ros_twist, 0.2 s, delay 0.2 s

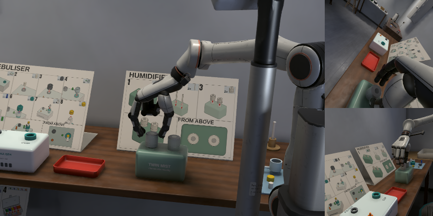R 423 377 149, 1 -1 -100, 25 97 -1, 45, tips 21 33 176, 33 99 178, 9 100 178, -14 57 94, -30 55 84. Camera -992 379 688, 95 -2 -31, -1 -100 5

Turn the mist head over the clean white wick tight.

twist: {linear: {x: -0.003, y: -0.004, z: -0.008}, angular: {x: 0.00, y: 0.00, z: 1.58}}
gripper: {position: 0.045}
thumb: {thumb_x: 0.000, thumb_y: 0.000, thumb_z: 0.000}
index: {index_x: 0.000, index_y: 0.000, index_z: 0.000}
middle: {middle_x: 0.000, middle_y: 0.000, middle_z: 0.000}
ring: {ring_x: 0.000, ring_y: 0.000, ring_z: 0.000}
little: {little_x: 0.000, little_y: 0.000, little_z: 0.000}
